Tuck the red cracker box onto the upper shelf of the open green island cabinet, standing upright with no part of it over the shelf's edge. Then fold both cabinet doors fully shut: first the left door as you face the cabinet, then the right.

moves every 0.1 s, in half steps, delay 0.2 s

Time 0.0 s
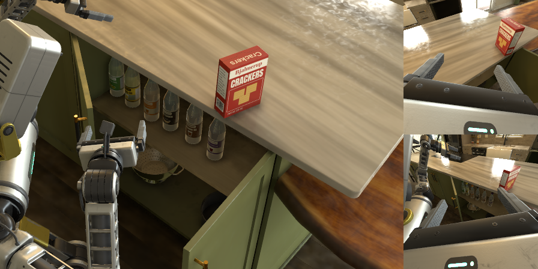C544 R468726489503521598598481501110e465780406 L451732626588538529519528406110e360769625

hold
L513512493499500496500
L532532484494502489500
L555552475491502483500
L570562468488504480500
L579566460486504480500
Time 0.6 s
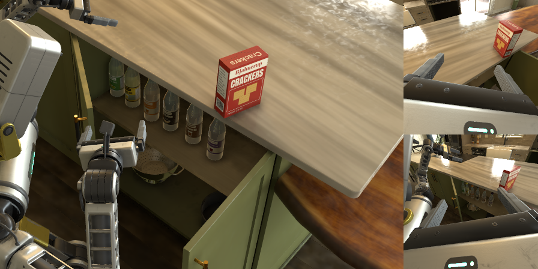C544 R468726489503521598598481501110e465780406 L455737624590533527520524405110e359770624

L582566454486502480500
L584562448487502485500
L587554445486500489500
L590544445486496495500
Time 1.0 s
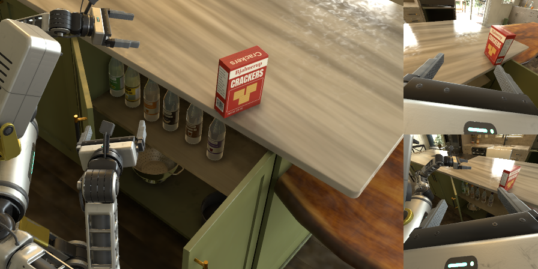C544 R468726489503521598598481501110e465780406 L472751616595523523521512403110e358771624

L591534441487492499500
L590518440489488503500
L586502438490484510500
L581488437490482518500e693498471
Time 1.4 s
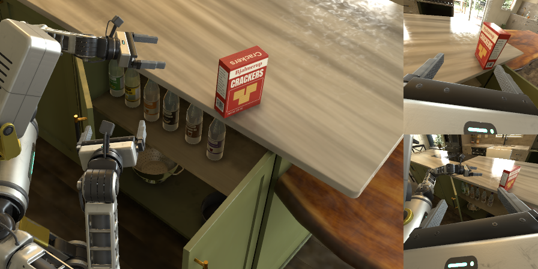C544 R468726489503522598598481501110e465780406 L491760603594522524524502403110e381771631

L580480433490480524500e686474444
L581474434490478524500e667460423
L583474438490478524500e643460411
L577478452492482520500
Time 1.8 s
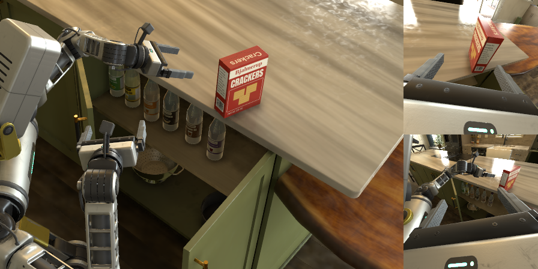C544 R468726489503522598598481501110e465780406 L507758592588535533536499407110e421770626

L565486474496490513500
L544492492497496506500
L520496500499498501500
hold
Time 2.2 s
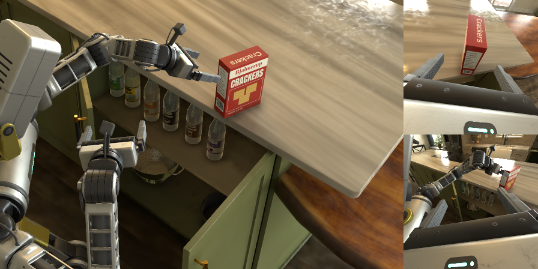C544 R468726489503521598598481501110e465780406 L524753582576549542548500412110e444763610

hold
L500502500
hold
L504502501
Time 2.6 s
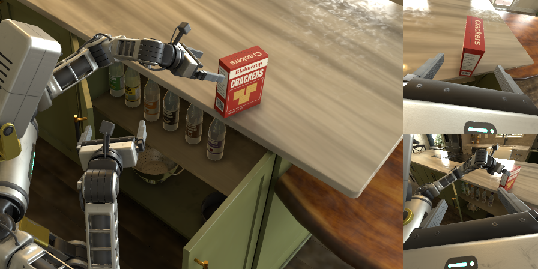C544 R468726489503521598598481501110e465780406 L525752582576550542549500413110e446762608

L521510512
L543522525500498500500
L561532535500494500500
L568536536500494500500
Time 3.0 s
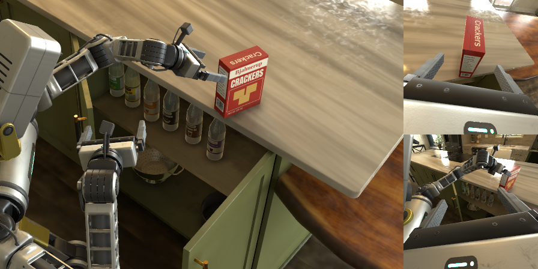C544 R468726489503521598598481501110e465780406 L528754584576550542549500413110e446763608

L564534535500496500500
L554528531500496500500
L540520522
L528514514
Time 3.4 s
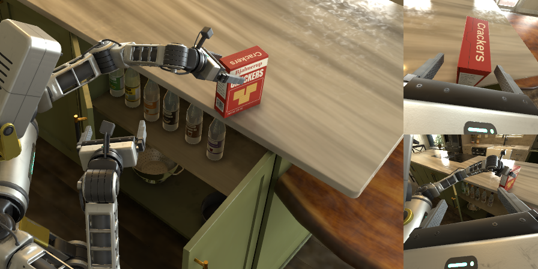C544 R468726489503522598598481501110e465780406 L542761592574550545552500415110e449766605

L514508508
hold
hold
L500498500501498499494
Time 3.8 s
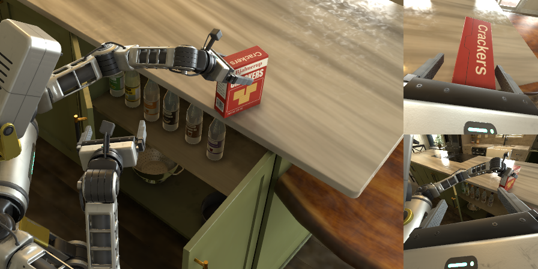C544 R468726489503521598598481501110e465780406 L547764594573550546553500415110e451767603

hold
L500500500500500500494
L500500500
L500500500500500500494
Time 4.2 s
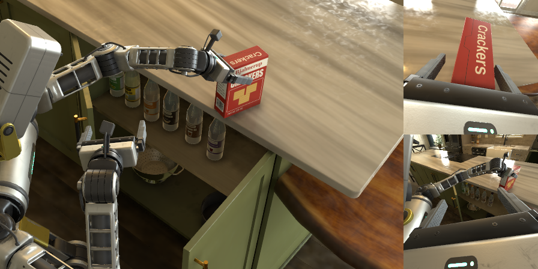C544 R468726489503521598598481501110e465780406 L547764594573549547553500416100e451767603

hold
L500500500500500500494
hold
L500500500500500500494
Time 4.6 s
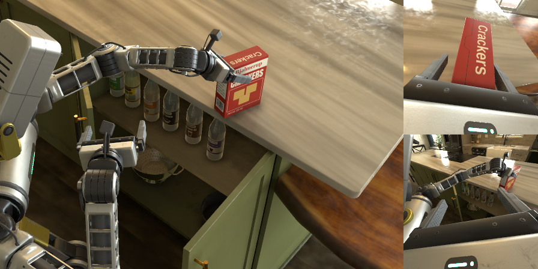C544 R468726489503521598598481501110e465780406 L547764594573549547553500415088e451767603

hold
L500500500500500500494
hold
L500500500500500500494
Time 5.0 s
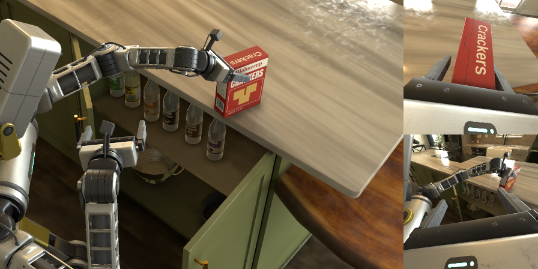C544 R468726489503521598598481501110e465780406 L547764594573549547553500415076e451767603

hold
L500500500500500500494
hold
L500500500500500500494
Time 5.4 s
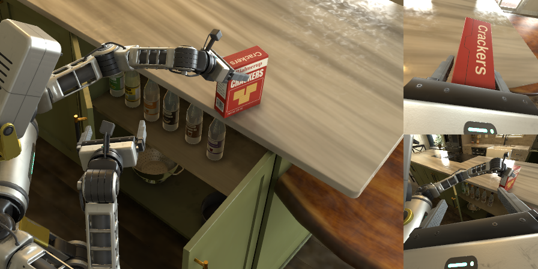C544 R468726489503521598598481501110e465780406 L547764594573549547553500415064e451767603

hold
L500500500500500500494
hold
L500500500499500499494
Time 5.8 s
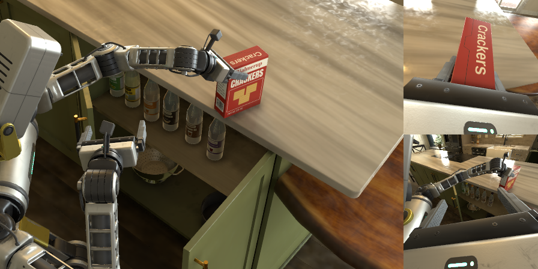C544 R468726489503521598598481501110e465780406 L547764594573549547553500415055e451767603

hold
L500500500500500500494
hold
hold
L499482496
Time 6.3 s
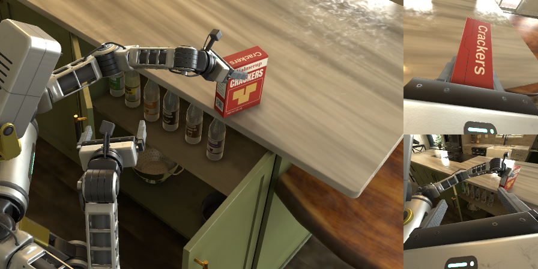C544 R468726489503521598598481501110e465780406 L547764594573549547553500416053e451767603

L496464487
L488446463
L475446437
L469462411500502497500
L465482399e512468470
